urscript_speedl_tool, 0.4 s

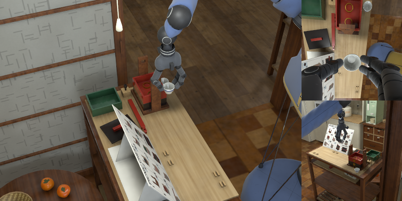R 64 1215 1333, 4 100 1, 93 -4 36, 44, tips 0 -34 176, 15 32 178, -15 31 178. Base. Camera 1478, -1 70 71, 100 1 0

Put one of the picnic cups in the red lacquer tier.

speedl(in_tool([0.221, -0.018, -0.048, 0.00, 0.00, 0.00]), a=5)
rq_move(206)
set_thumb([0.000, 0.000, 0.000])
set_index([0.000, 0.000, 0.000])
set_middle([0.000, 0.000, 0.000])
set_base([0.000, 0.000, 0.000])
